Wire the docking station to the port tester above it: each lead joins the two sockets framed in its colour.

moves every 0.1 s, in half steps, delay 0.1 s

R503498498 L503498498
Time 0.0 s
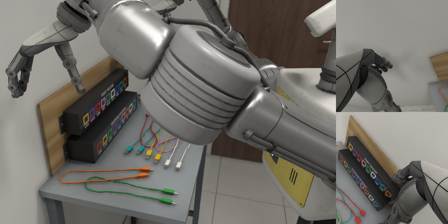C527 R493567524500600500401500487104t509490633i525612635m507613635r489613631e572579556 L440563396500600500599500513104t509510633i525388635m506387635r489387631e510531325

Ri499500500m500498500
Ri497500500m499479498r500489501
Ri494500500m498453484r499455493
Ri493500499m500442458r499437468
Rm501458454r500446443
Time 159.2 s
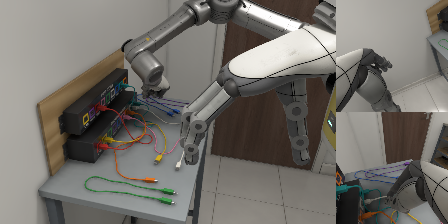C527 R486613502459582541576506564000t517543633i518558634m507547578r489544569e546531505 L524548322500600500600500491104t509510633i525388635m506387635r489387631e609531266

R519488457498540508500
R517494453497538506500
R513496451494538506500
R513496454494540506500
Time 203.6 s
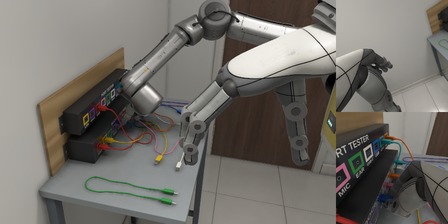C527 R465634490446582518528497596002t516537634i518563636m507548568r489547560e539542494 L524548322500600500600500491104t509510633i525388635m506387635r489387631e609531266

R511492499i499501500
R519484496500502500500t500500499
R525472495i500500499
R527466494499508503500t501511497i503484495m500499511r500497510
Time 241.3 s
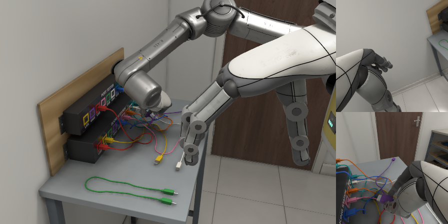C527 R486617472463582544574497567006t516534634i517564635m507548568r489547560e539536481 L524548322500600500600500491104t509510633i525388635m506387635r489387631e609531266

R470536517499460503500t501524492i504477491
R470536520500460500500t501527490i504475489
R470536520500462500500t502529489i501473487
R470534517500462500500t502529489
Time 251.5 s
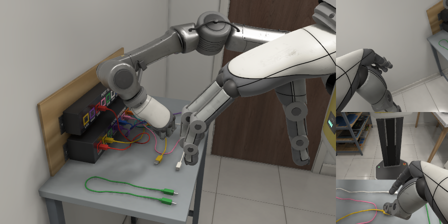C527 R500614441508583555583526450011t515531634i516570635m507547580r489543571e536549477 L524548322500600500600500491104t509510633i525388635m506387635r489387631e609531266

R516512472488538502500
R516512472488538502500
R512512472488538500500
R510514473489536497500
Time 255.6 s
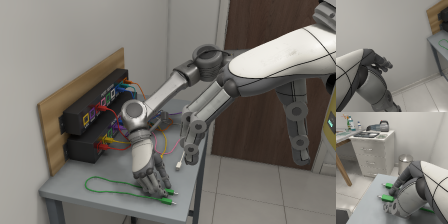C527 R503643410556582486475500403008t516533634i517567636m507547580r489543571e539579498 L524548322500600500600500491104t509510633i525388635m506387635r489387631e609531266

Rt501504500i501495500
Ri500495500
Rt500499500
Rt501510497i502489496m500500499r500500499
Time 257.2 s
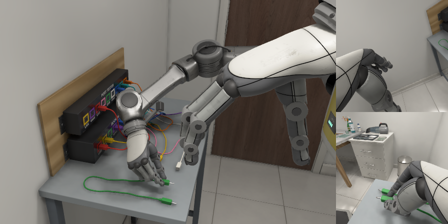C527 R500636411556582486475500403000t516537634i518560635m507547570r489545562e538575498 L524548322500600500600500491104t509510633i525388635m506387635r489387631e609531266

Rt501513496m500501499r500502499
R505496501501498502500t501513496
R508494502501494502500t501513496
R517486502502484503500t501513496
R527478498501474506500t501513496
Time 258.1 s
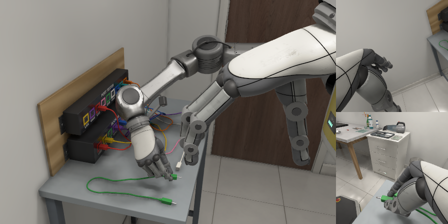C527 R506631411553585500498502400001t516537634i518560635m507548568r489547560e537570494 L524548322500600500600500491104t509510633i525388635m506387635r489387631e609531266

R506472519506460506500t502521492i504480491
R503474521506462506500t502524491i504478490
R502476524506462506500t503526489i503475488
R501476525507460505500t503527489i501474487
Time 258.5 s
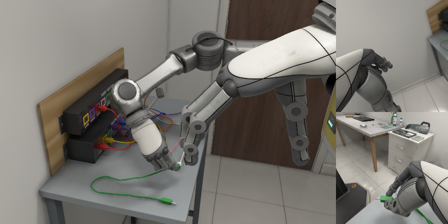C527 R507626415546587517525505403000t517538634i522560635m507548568r489547560e536565487 L524548322500600500600500491104t509510633i525388635m506387635r489387631e609531266

R499476526507460505500t503527488
R497478527508462502500t503527489
R495482528508462502500t503527489i505475488
R496484530508460502500t503527489
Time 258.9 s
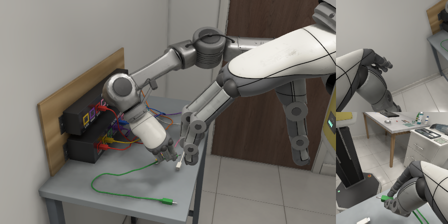C527 R506622421536587532550511414000t517538634i517560635m507548568r489547560e535561480 L524548322500600500600500491104t509510633i525388635m506387635r489387631e609531266

R495482531508460502500t503527489
R495484531507462500500t503527489
R493484532509462499500t503527489
R494486533509460499500t503527489
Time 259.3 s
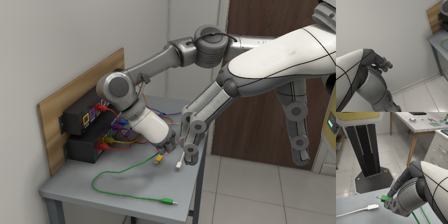C527 R504618427524586545572515432000t516538634i517560635m507548568r489547560e534558473 L524548322500600500600500491104t509510633i525388635m506387635r489387631e609531266

R493486532508460498500t503527489
R492488534508460498500t503527489
R492490534508460498500t503527489
R492490534508460498500t503527489e507474475
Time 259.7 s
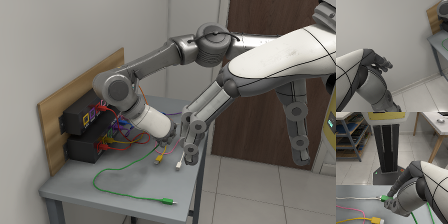C527 R501616434512583555588517456000t516538634i517560635m507548568r489547560e535555467 L524548322500600500600500491104t509510633i525388635m506387635r489387631e609531266

R493490536508462498500t503527489e507468480
R493490536507462500500t503527489
R491492537507460500500t503527489
R492494539508460498500t503527489
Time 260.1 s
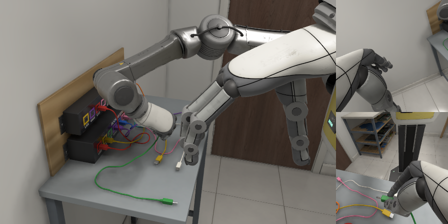C527 R498614441496580560597518482000t516538634i517560635m507548568r489547560e536548465 L524548322500600500600500491104t509510633i525388635m506387635r489387631e609531266

R492494539508462498500t503527489
R491496537505462497500t503527489
R490498538504460495500t503527489
R486502540506462494500t503527489
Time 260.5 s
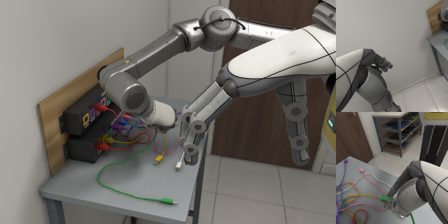C527 R495613449480577560598516511000t516538634i517560635m507548568r489547560e537543466 L524548322500600500600500491104t509510633i525388635m506387635r489387631e609531266

R485504538505462493500t503527489
R483506535505462493500t503527489
R481510532503462494500t503527489
R478516526503462494500t503527489
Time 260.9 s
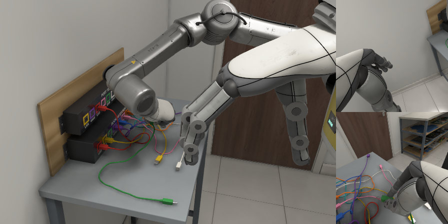C527 R491614456468577556592511538000t516538634i517560635m507548568r489547560e537539469 L524548322500600500600500491104t509510633i525388635m506387635r489387631e609531266

R474520519501462495500t503527489
R473524513501460495500t503527489
R473524513501460495500t503527489
R473526513500460493500t503527489
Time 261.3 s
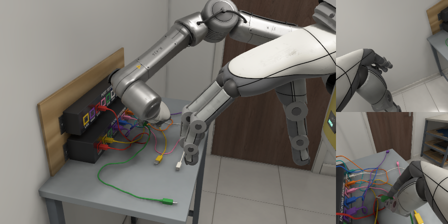C527 R485619460457577547578506562000t516538634i517560635m507548568r489547560e538538470 L524548322500600500600500491104t509510633i525388635m506387635r489387631e609531266

R473526513501460495500t503527489
R473526513501462495500t503527489
R473524513500462496500t503527489
R471524514500460496500t503527489
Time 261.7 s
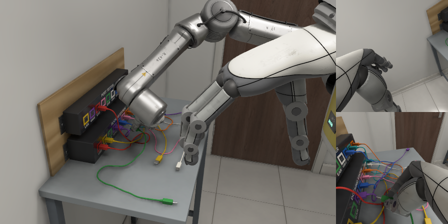C527 R478625462449579534558501582000t516538634i517560635m507548568r489547560e538538472 L524548322500600500600500491104t509510633i525388635m506387635r489387631e609531266

R471522514500462496500t503527489
R470522512501466495500t503527489
R469518513501476497500t503527489
R469514513499486498500t503527489
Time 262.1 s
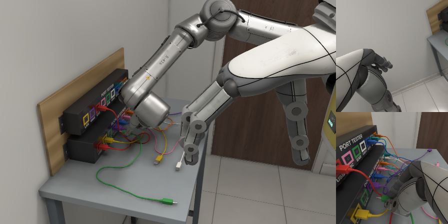C527 R472630464446581521534499594000t516538634i517560635m507548568r489547560e538538475 L524548322500600500600500491104t509510633i525388635m506387635r489387631e609531266

R477510516t503527489
R488510519500498500500t502524490i504478490
R495508519t501516494i503486494m500500499
R501504513t501512496i502489496
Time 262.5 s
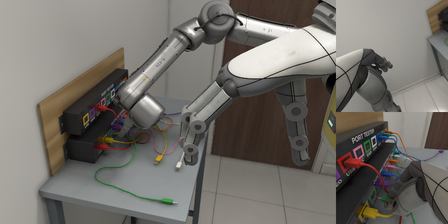C527 R466633467445582517528499596000t516538634i518560635m507548568r489547560e537541477 L524548322500600500600500491104t509510633i525388635m506387635r489387631e609531266

R505502509t501512496i501487495
R505500504t501512496
Rt501513496
Rt501513496
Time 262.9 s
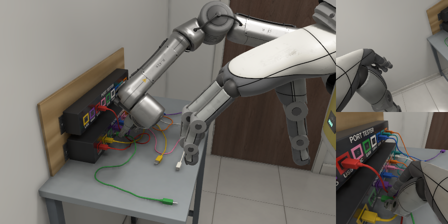C527 R466634469445582517528499596001t516538634i518561635m507548567r489547560e537542478 L524548322500600500600500491104t509510633i525388635m506387635r489387631e609531266

Rt501513496m500500501
R498498501t501513496
R494500501504498500500t501513496
R492500502506498499500t501513496
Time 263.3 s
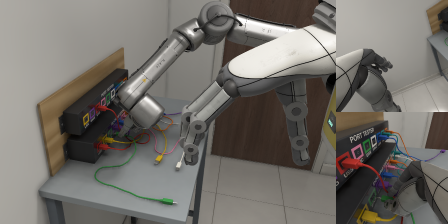C527 R466634469445582517528499596001t516538634i518560635m507548568r489547560e537542478 L524548322500600500600500491104t509510633i525388635m506387635r489387631e609531266

R490498503t501513496
R490498506t501513496
R491498505t501513496
R496498505t501513496
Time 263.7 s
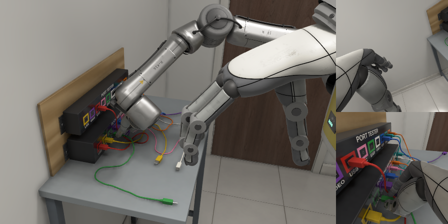C527 R463634469446582519527496596001t516537634i518560635m507548568r489547560e536544476 L524548322500600500600500491104t509510633i525388635m506387635r489387631e609531266

Rt501513496
R499498503t501514496i502485495
Rt502517494i503482493
Rt502520493i504480492
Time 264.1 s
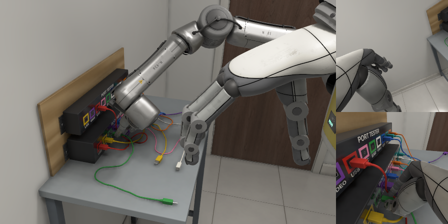C527 R463634469446582519527496596001t516537634i517560635m507548568r489547560e536544476 L524548322500600500600500491104t509510633i525388635m506387635r489387631e609531266

Rt503530487i506470485
Rt505538481i507462478
R496500500t505539479i505460475
R488500502t505537481i507463478
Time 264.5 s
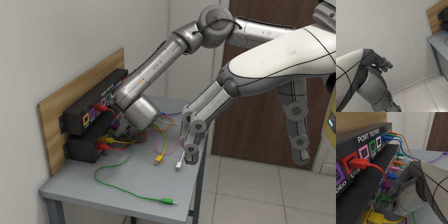C527 R462634469446582519528496596000t517538634i519560636m507548568r489547560e536544476 L524548322500600500600500491104t509510633i525388635m506387635r489387631e609531266

R482500505t503531486i506468483m500500499
R484500504t504535483i507465480
R487502505t505539480i508461477
R490504506t506540479i509459475
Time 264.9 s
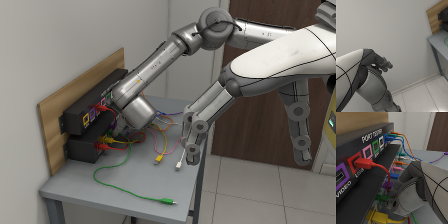C527 R460634469446582519528496596000t517539634i518560635m507548567r489547560e536546475 L524548322500600500600500491104t509510633i525388635m506387635r489387631e609531266

R492504507t505540479
R491502508t505540479
R488500507t505540479
R485502506t505540479
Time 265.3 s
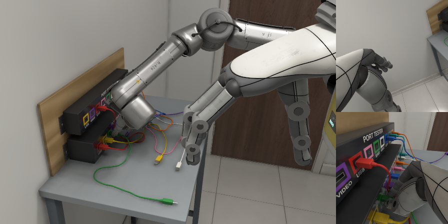C527 R460634470446582519527496596000t517539634i517560636m507548567r489547560e536546475 L524548322500600500600500491104t509510633i525388635m506387635r489387631e609531266

R483502507t505540479
Rt505540479
Rt505540479
Rt505540479
